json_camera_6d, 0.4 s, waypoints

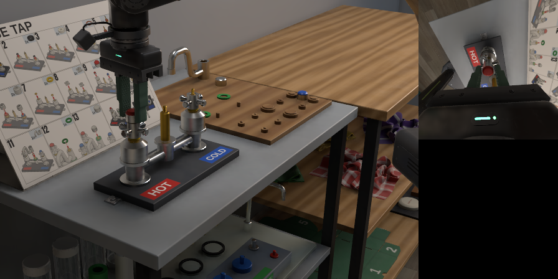R -133 -48 1101, -1 92 40, -72 -28 63, 31. Base. Camera 546, 1 -92 -40
{"arm": {"position": [-0.133, -0.048, 1.101], "rotation": [-0.690, 0.286, -0.665, -0.724, -0.281, 0.630], "gripper": 0.031}, "base": [0.000, 0.000, 0.000]}

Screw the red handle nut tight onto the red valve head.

{"arm": {"position": [-0.133, -0.048, 1.100], "rotation": [0.207, 0.391, -0.897, -0.978, 0.073, -0.194], "gripper": 0.031}, "base": [0.000, 0.000, 0.000]}
